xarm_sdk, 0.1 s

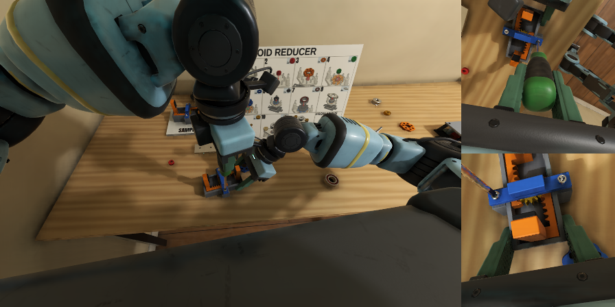R 404 -64 22, -9 61 -79, 99 14 0, 56. L 365 -27 205, -1 1 -100, -97 -22 0, 29. Base. Camera 197 -12 466, 56 -9 -82, -16 -99 0
right.set_servo_cartesian([404.1, -63.5, 22.4, -179.7, -37.9, 97.6])
right.set_gripper_position(431)
left.set_servo_cartesian([365.4, -27.0, 204.8, 179.7, 0.5, -77.1])
left.set_gripper_position(223)
base.move(0.0, 0.0, 0.0)

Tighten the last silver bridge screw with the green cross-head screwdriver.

right.set_servo_cartesian([403.8, -63.5, 22.4, -179.9, -37.9, 97.7])
right.set_gripper_position(354)
left.set_servo_cartesian([366.5, -26.2, 209.8, 180.2, 0.3, -62.6])
left.set_gripper_position(0)
base.move(0.0, -0.1, 0.0)
